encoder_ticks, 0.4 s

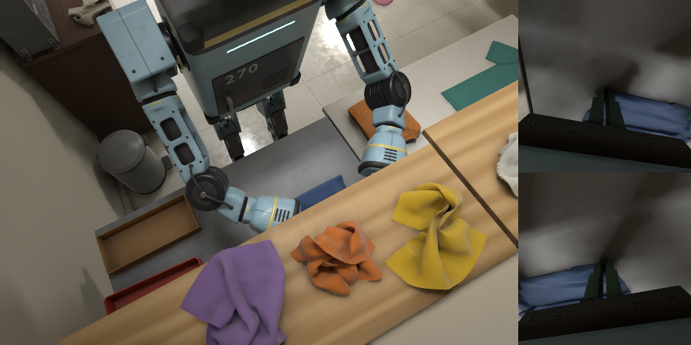R joints 67 6 -74 56 58 -82 47, 501 -58 14, -8 0 -100, -1 -100 0, 7. L joints 63 13 -66 61 54 -86 42, 503 111 15, -9 1 -100, -1 -100 -1, 5. Torso joints 499. Base. Camera 610 -234 1045, -35 13 -93, 47 88 -6
2810,2121,1207,2680,2708,1111,2587,7,2767,2191,1293,2739,2661,1067,2525,5,499,0,0,2048

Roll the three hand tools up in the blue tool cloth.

2814,2129,1200,2703,2667,1144,2609,4,2765,2204,1289,2771,2619,1108,2545,2,498,0,0,2048
